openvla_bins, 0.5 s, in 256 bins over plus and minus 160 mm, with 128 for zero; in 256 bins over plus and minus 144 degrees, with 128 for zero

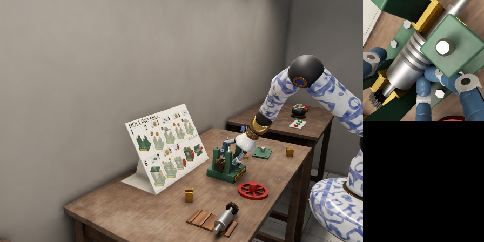R 221 173 1286, -44 75 49, 78 60 -21, 33, tips 0 -56 147, 7 6 147, -8 5 147. Base. Camera 1402, 1 -96 -28

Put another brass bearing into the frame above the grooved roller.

139 75 67 133 128 124 56 128 128 128 129 128 128 128 128 128 128 128 128
